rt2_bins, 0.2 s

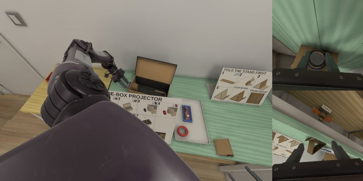R 510 -233 795, 44 71 -54, -88 24 -40, 76. L 364 556 804, 30 -64 -70, 81 56 -17, 42. Base. Head 54 54. Camera 97 61 1498, 34 48 -81, 81 -59 0

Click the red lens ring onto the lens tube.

0 128 128 128 128 128 128 78 128 129 128 128 128 128 158 128 128 128 128 128
